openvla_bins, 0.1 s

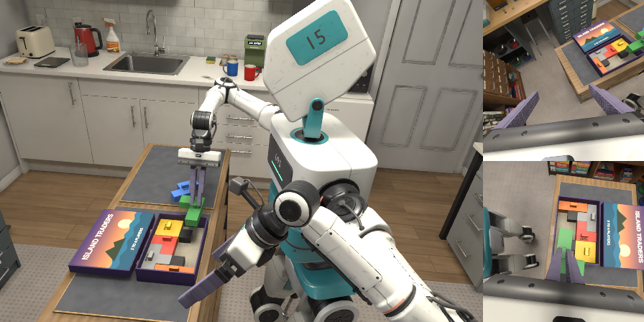R -146 130 1155, -10 99 14, -99 -11 8, 11. L -72 223 698, -62 60 50, 36 -35 87, 128. Base. Camera 854, 5 -86 -51

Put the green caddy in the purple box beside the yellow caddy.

129 136 126 127 126 126 0 128 128 128 128 128 128 255 128 128 128
